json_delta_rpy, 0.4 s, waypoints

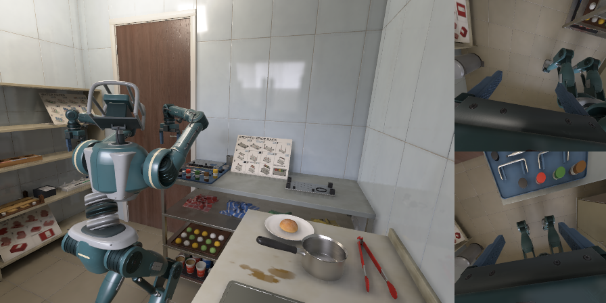R 416 4 259, 0 0 -100, 0 -100 0, 110. L 154 472 212, 0 0 -100, 0 -100 0, 110. Base. Camera -741 -808 519, 92 34 -22, 35 -93 3

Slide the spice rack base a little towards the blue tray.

{"right": {"position": {"x": 0.2, "y": 0.3, "z": -0.1}}, "left": {"position": {"x": 0.3, "y": 0.2, "z": -0.1}}, "base": {"forward": 20.4, "left": -54.0, "turn_left": 5.6}}
